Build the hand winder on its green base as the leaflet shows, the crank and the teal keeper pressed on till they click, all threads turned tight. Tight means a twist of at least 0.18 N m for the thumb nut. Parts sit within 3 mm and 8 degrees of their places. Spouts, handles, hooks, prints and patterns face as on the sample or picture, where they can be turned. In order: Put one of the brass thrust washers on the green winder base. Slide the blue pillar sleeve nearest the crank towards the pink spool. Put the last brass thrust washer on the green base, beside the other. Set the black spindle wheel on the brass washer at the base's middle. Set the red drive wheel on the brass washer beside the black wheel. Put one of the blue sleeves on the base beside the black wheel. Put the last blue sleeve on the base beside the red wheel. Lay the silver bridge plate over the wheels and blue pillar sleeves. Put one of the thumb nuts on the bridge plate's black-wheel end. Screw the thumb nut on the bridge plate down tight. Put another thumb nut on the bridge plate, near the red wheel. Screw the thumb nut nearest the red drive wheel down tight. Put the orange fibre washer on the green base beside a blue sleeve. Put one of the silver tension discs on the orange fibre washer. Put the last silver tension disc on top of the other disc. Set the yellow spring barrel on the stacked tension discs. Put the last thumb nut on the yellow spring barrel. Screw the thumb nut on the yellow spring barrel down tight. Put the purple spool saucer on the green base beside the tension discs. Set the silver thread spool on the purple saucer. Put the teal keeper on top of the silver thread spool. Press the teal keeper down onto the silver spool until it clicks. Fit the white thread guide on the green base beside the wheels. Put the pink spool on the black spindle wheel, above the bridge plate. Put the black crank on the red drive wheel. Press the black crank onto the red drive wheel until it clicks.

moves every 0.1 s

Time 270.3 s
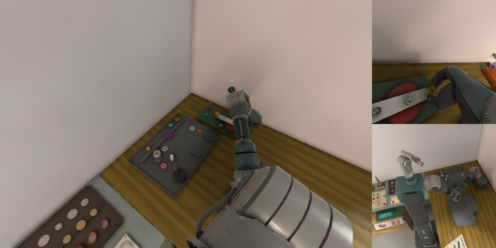C548 R571659381500600501600500508019t514528624i524561625m506562625r490542556l478540551e545628295 E454548

R497499499499530500500t501501500i500499500m500499500r500500501l500500501
R497498499499511500500t501499500i500501500m500501500r500499500l500500501
R497498499499501500500t501498500i500501500r500499500l500499500
R498499499500490500500t501497500i500502499m500501499
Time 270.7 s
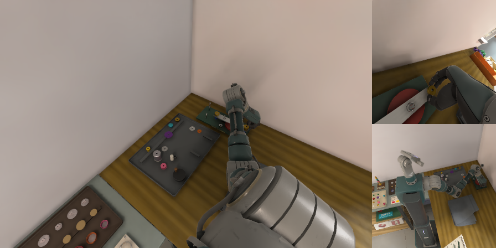C548 R570658381500600500600500492024t515527624i525564626m506566626r490541557l478540552e539626301 E454548

R498499499500469500500t500497500i500502499m500501499e522508476
R498498499500451500500t500495500i499508499m500506499r500499502l501500502
R499498498500444499500t500497500i499508500m500506499r500500504
R499499498501443499500i499505500m501505499r500499504l501499505e545498461
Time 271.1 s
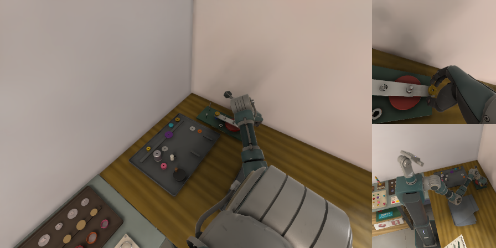C548 R570658381500600500588500548033t515523624i524571625m506571625r490541558l478540553e551629288 E454548

R500499498500443500500m501501500r500500506l500499503
R501498499500443500500i500499500
R500499499501443500500r500500504l500500502
R500499499501444500500
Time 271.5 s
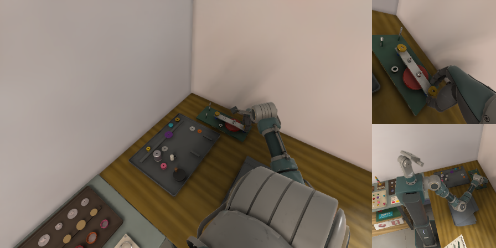C548 R570659381501600499524501597035t515522624i524572625m507572625r491540564l478539556e571623276 E454548

R501498499501447500500r500500502
R501498500500448501500t500502500i500498500m500498500l501500502
R501499500500449501500t500503500i500499500
R501499500501448500500t500501500l500500502
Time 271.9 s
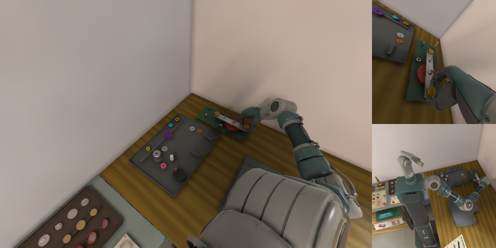C548 R571659381501600499443501582031t515524624i524570625m507570625r491540566l479539559e584610280 E454548

R500499499501447500500i500501500l500500501
R500498500500447500500t500504500i500498500m499498500r500500499l500500499
R500499499500463500500t500500501i500499500m500499500r499500500l501500500
R501499499501483500500t500504500i500496500m500495500l500500501
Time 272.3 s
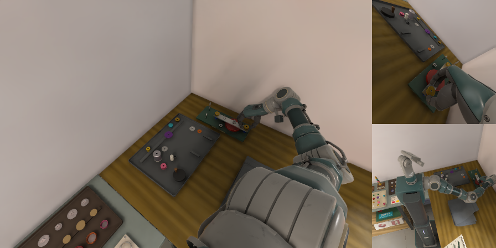C548 R571659380500600500406500534029t515525625i524569625m506569625r490540566l479539559e583601295 E454548

R501501497500495500500t500499500i500496500l500500501
Rm500495500
Ri500496500m500495500
R499499499i500496500m500501500
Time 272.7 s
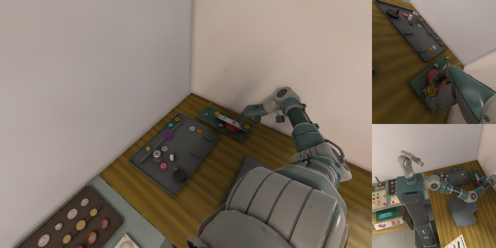C548 R571659380500600500405500532025t515524624i524565625m507564626r490540566l479539560e582600297 E454548

Ri500496500m500501500
Ri500496500
Rt500503500i499500500m500498500
R500499498500504500500t501508499i499498499m500495499r500500498l500500498
R499500498500523500500t501513497i499495498m499493498r500500497l501500497
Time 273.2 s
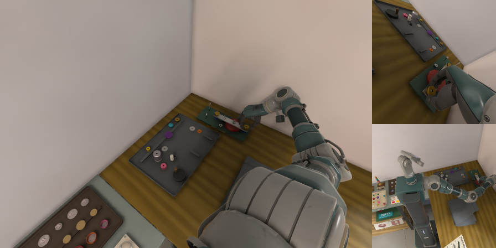C548 R571659380500600500405500533024t515525624i524563626m507565625r490540566l479539560e582600296 E454548

R499500498500543500500t501510498i499495499
R500499498500552500500t501508498i500497499m500497499r500500497l501501497e502525457
R500499499500553501500t502509498i499496499m500496498r500500497e489531464
R499499499501553501500i499494498m500494497l501500498e482532472
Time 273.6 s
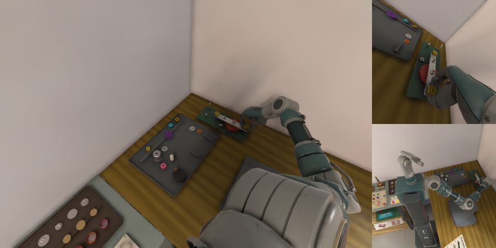C548 R571659380500600499447501585020t514529624i524563625m506564625r490540562l479540556e582610281 E454548

R499499499501553500500m500493497r500500497l500500498
R499499499500554500500l500500498e471529492
R499499499500556500500r500501497l500500498
R499499499500558500500r500501497l500501498
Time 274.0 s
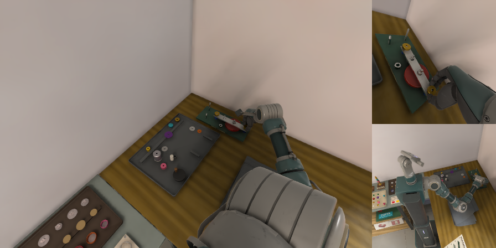C548 R571659381500600500512500599020t515529624i524563625m506564625r490540560l479540554e571623275 E454548

R499499499500559500500
R499500500500559500500
R499500499499558500500r500501499l500501499
R499499499499558500500
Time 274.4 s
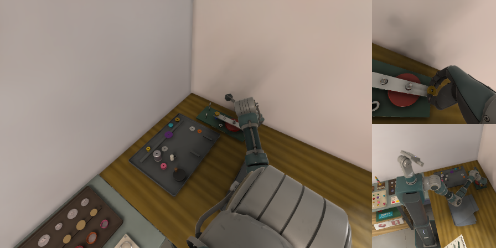C548 R571659381500600501581500558020t515528624i524563625m507563625r490541557l478541552e551630287 E454548

R499499499499558500500m499495498e460488549
R498499499499544500500t501504499i500497499m500498499
R497498500499523500500t501500500i500501500m501500500r500499500l500499501
Rt500499500m501501500
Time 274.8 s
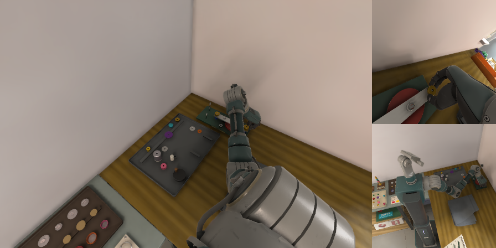C548 R571659381500600500600500492021t514528624i524564625m507565625r490542557l478541551e539626301 E454548

R498498499500500500500t501498500i500502500m500501500
R498498499500484500500t500497500i500502500m500501499
R499498499500463500500t500496500i500503500m500502499
R499498498500448499500t500496500i499505500m500504499r500500503l501499502e537510460
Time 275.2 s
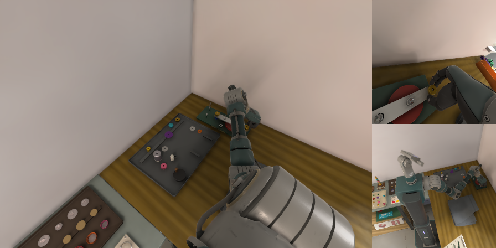C548 R570659381500600500600500506026t515526624i524567625m507568625r490541557l478541552e543628296 E454548

R500498498501443499500m500504500r500499504l501498503
R500499498500443499500i500503500m499503500r500500507l501499505
R500499499500443500500m500501500r500500505
R500499499501443500500r500500504l500500503e550480475
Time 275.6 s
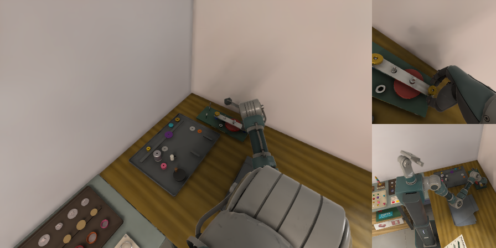C548 R570659381501600499565500576034t515523624i523571625m506572625r490540562l479539556e560628280 E454548

R500499499501443500500
R501499499501445500500r500500502l500500502
R501498499501447500500
R501498499500448500500e525471516
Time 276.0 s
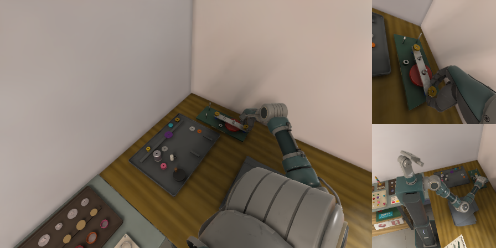C548 R570659381501600500480500598034t515523624i524571625m507572625r490540566l478539559e579616276 E454548

R501499500500449500500t500504500i500497500m499498500r500500499l501500500
R500499500500448501500t500502500r499500500l501500500
R500499499500446500500t500503500i500496500m500496500r500500501
R500499499501450500500t500503500i500495500m500496500r500500501
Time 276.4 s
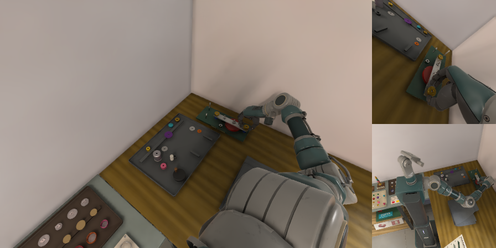C548 R571659380501600499425501566029t515525624i524569625m506570625r490540566l479539559e583605289 E454548

R501499499501469500500i500495500m500496500
R501500498500487500500t500498500i500495500m500496500
Ri500495500m500496500
Ri500499500m500496501
